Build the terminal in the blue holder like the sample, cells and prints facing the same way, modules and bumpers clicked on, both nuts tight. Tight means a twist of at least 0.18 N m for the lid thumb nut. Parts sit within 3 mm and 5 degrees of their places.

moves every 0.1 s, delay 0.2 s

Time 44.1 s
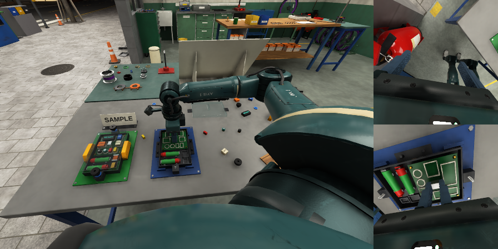C544 R489615344501600499491501600017e564552343 L359565248500600500581500558110e386507178 E463544

hold
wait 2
R500492500
R498484500500502500500
R487475503500513500500
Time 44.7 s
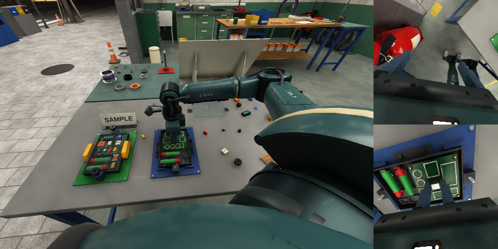C544 R489616344501600499491501600023e564552343 L359565248500600500581500558110e386507178 E463544

R475472505500525500500
R459479509500534500500
R448490512500539499503
R443498513501541499500
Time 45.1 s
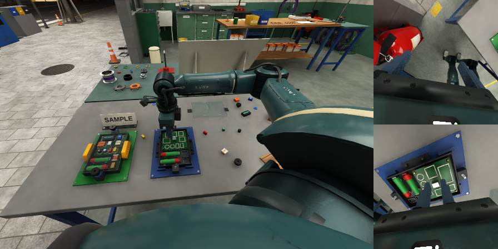C544 R483606346501600499509501600023e559550344 L359565248500600500581500558110e386507178 E463544

R446503512501540500500
R458512509501534500500
R473520507501524500500
R487521504501513500500
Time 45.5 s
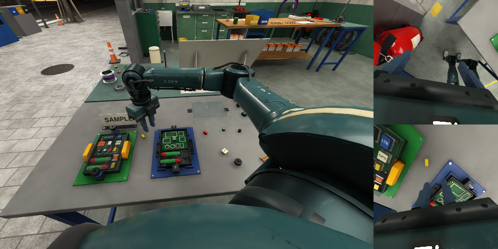C544 R461604351502600499563499578026e535550345 L360565248500600500581500558110e386507178 E463544

R496516502
R499508500
hold
hold
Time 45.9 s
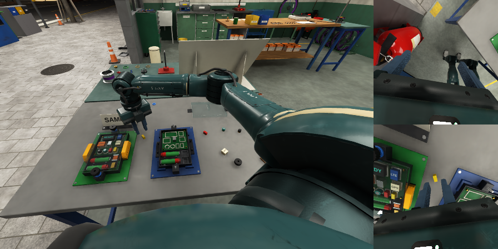C544 R453612353502600500579498561026e527554343 L360565248500600500581500558110e386507178 E463544

hold
R501504500
R500509499500499500500
R500515499500498500500
R500517499500498500500
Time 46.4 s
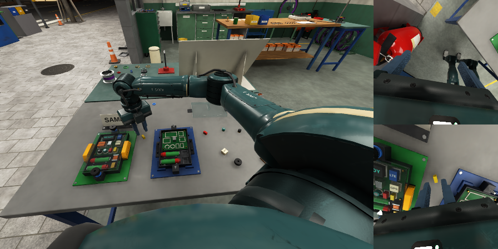C544 R453613353502600500579499561026e527554343 L359565248500600500581500558110e386507178 E463544

R500515500500498500500
R500509500
R500504500
hold
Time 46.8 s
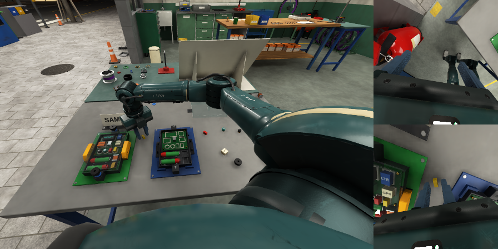C544 R453619352502600500577499564026e527557343 L359565248500600500581500558110e386507178 E463544

hold
R500500500500500500474
hold
hold
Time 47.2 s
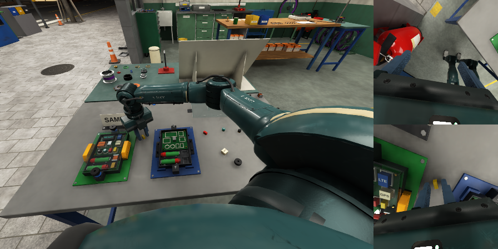C544 R453620352502600500577499564026e527558343 L359565248500600500581500558110e386507178 E463544

hold
hold
hold
hold
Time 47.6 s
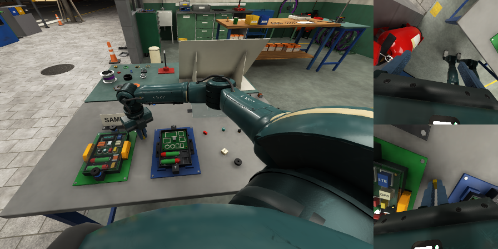C544 R453620352502600500577499564008e527558343 L359565248500600500581500558110e386507178 E463544

hold
R500492500
R500481500
R500465500
R503454498500502500500
R522460492500509500500
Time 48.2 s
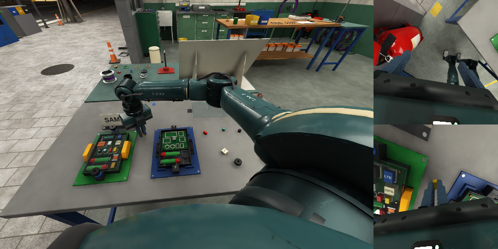C544 R453615352501600500577499564008e527556343 L359565248500600500581500558110e386507178 E463544

R543475485500517500500
R557489481499521500500
R561497479499522499500e560498500
R561504479499522499500e560499495
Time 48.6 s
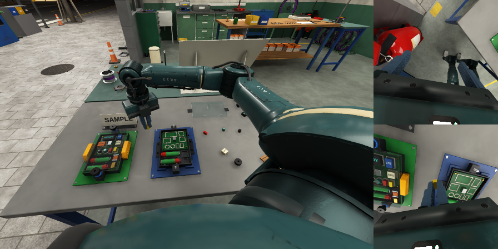C544 R465600348501600501587499550008e537550346 L359565248500600500581500558110e386507178 E463544

R558509480500521499500e557499491
R547516483499518499500
R534521488499514499500
R518521494500509500500
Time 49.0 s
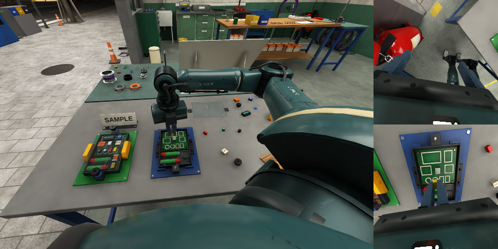C544 R490602339501600501598499521008e562549344 L359565248500600500581500558110e386507178 E463544

R507516498500505500500
R502510499
R501506500
R500503500
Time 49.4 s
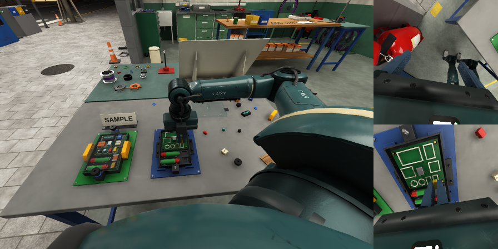C544 R497610337501600500600499510008e571551341 L359565248500600500581500558110e386507178 E463544

hold
R499501500
hold
hold
hold
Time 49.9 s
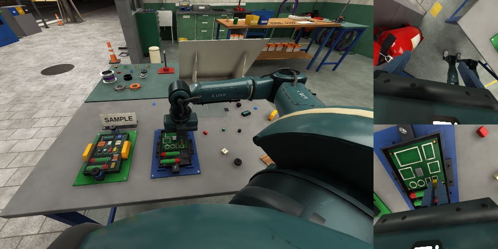C544 R497611337501600500600499510008e571552341 L359565248500600500581500558110e386507178 E463544

R500503500
R500506499
R500508499
R500507500
R500507500
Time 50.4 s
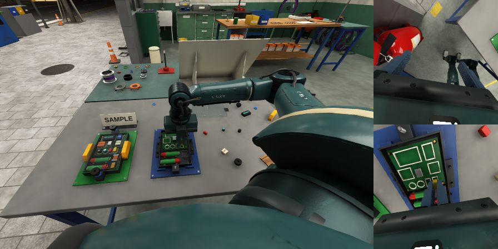C544 R497613337501600500600499510008e571552340 L359565248500600500581500558110e386507178 E463544

R500506500
hold
hold
R500503500
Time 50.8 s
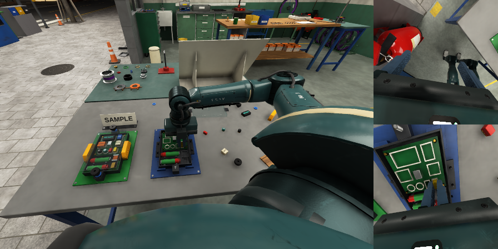C544 R497615337501600500600499510008e571554340 L359565248500600500581500558110e386507178 E463544

R500505500
R500509500
R500513500
R500515500
R500516500
hold
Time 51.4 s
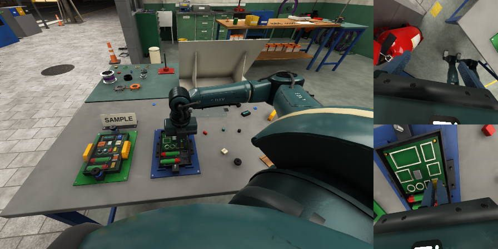C544 R496615337501600500600499510008e571554341 L359565248500600500581500558110e386507179 E463544

hold
R500510500
R500504500500500500500
R500502500
R500500500500500500510
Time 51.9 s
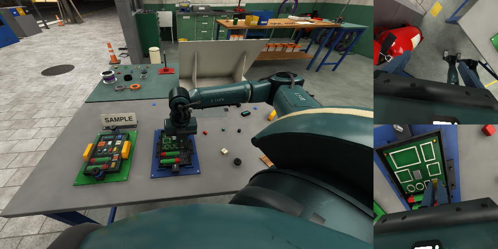C544 R496615337501600500600499510008e571554341 L359565248500600500581500558110e386507179 E463544

R500500500500500500505
hold
hold
hold
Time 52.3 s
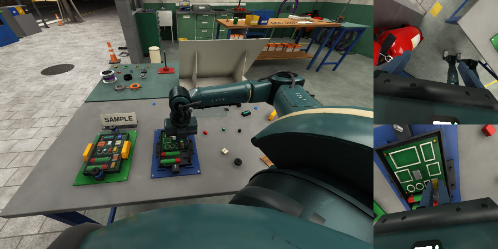C544 R497615337501600500600499510013e571554340 L360565248500600500581500558110e386507178 E463544

hold
R500493500500499500500
R501486500500495500500
R506484505500479500500
R514487511500463500521
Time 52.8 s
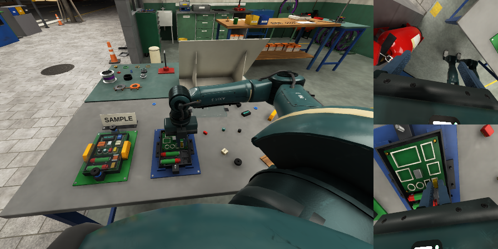C544 R497613337501600500599499511013e571553340 L359565248500600500581500558110e386507178 E463544

R519492516500453500500
R521496518500449501500e521490491
R522498519500448500500e520490491
R523500519500447500500
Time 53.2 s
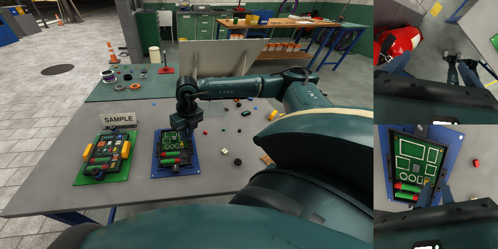C544 R503609342500600501578499562027e577550338 L359565248500600500581500558110e386507178 E463544

R523500518500447500500
R524500518500447499500
R523502518500447499500
R522503518499449499500
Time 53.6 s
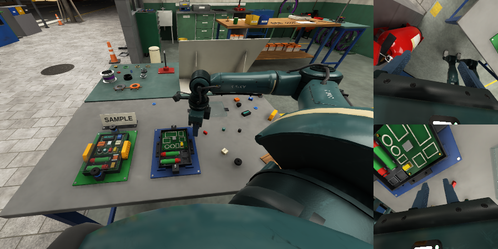C544 R513608350500600500512500599034e585547334 L359564248500600500581500558110e386507178 E463544

R519505516500454500500
R515507512500461500500
R509508507500473499500
R504507503500484499500
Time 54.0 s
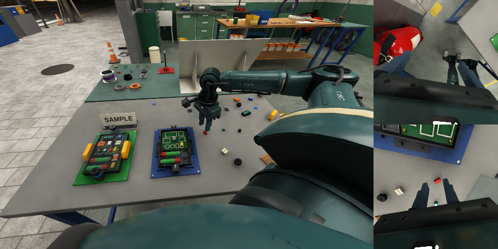C544 R521610357500600499445501583034e591546330 L359564248500600500581500558110e386507178 E463544

R501504501500492500500
hold
hold
hold
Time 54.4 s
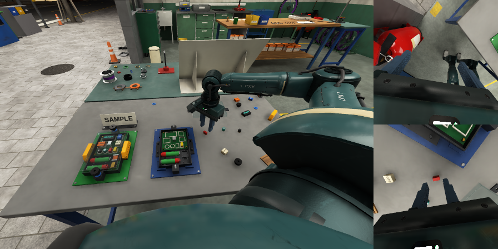C544 R523612358501600499428501569034e592546330 L359564248500600500581500558110e386507178 E463544

R499504500
R499509500
R500515501
R500517501
R500514500
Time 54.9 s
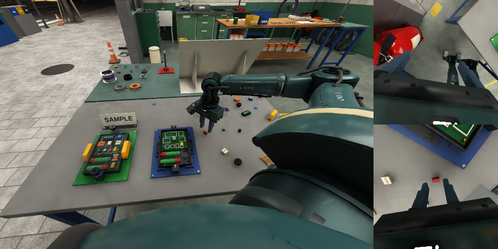C544 R523615358501600499428501570034e591547330 L359564248500600500581500558110e386507178 E463544

R500510500
hold
R500501500
R500500500500500500466
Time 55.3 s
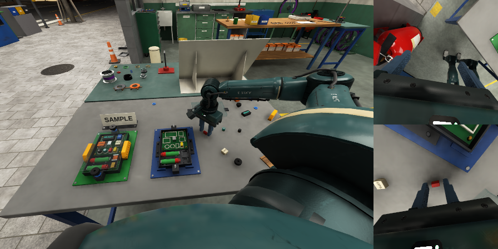C544 R523620358501600499428501570034e591548330 L359564248500600500581500558110e386507178 E463544

hold
hold
hold
hold
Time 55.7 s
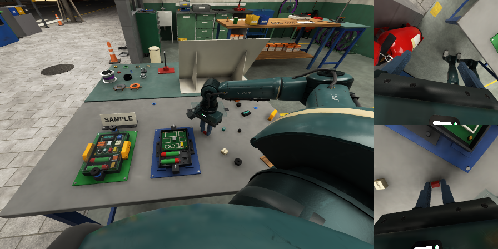C544 R523620358501600499428501570019e590548330 L359564248500600500581500558110e386507178 E463544

hold
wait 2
R500492500e501494500
R499483499500501500500
R494472495500507500500
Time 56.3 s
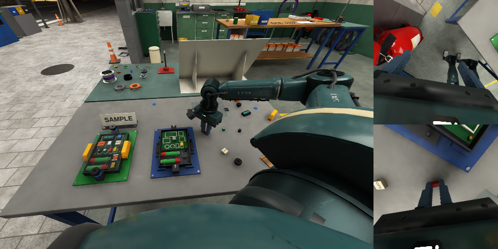C544 R523620358501600499428502570017e590548330 L359564248500600500581500558110e386507178 E463544

R486466489500513500500
R470472479500521500500
R457485470500527500500
R452496466500528499500
